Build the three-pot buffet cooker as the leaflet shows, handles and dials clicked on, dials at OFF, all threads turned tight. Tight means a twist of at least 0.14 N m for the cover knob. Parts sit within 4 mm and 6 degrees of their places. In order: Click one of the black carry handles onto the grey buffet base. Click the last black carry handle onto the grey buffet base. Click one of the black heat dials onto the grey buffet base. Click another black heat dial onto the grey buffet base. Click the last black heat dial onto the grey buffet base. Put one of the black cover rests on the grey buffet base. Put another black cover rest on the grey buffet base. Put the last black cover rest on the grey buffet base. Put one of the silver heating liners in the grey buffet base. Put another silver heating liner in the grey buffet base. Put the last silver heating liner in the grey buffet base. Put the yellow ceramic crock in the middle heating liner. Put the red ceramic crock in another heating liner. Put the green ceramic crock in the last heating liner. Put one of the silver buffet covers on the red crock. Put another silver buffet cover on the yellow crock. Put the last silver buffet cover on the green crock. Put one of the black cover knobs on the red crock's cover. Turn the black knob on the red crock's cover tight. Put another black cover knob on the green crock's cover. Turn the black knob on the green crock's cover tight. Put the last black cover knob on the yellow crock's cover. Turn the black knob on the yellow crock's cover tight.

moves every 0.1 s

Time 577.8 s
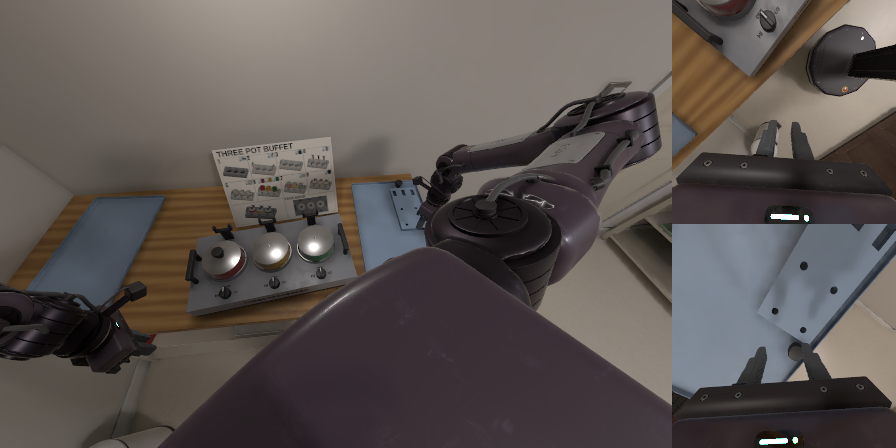C555 R585670366500600500573500569050e597546317 L399637262500600500575500433020e383540194 E455555

R530501495501499500500
R518507496
R508510497
R502506498
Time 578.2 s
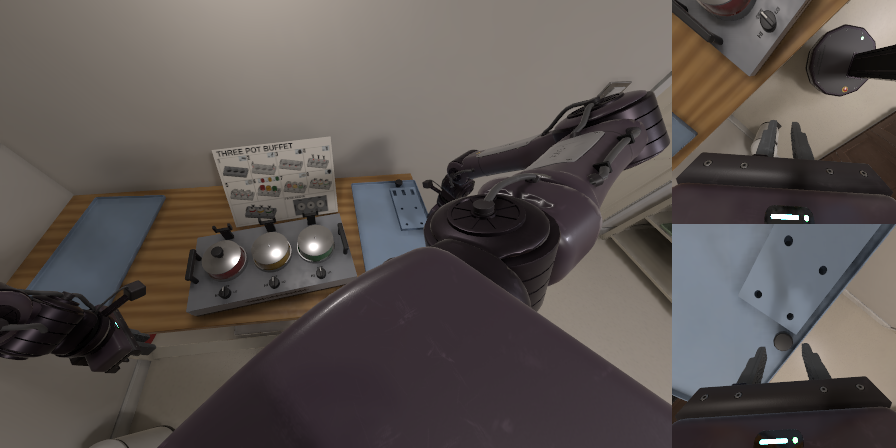C555 R592674365500600500572500570050e597546316 L399636262500600500575500433020e383540194 E455555

R500501499
hold
hold
hold
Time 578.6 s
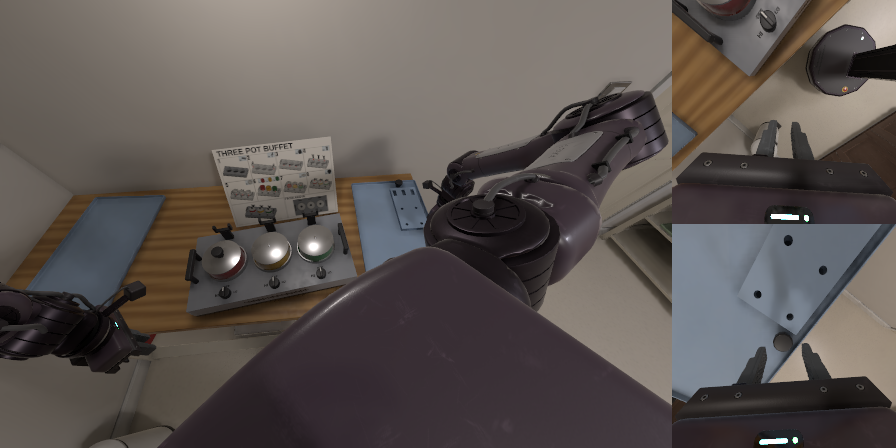C555 R592674365500600500572500570050e597546316 L399636262500600500575500433020e383540194 E455555

hold
R499499498
R498499498
hold
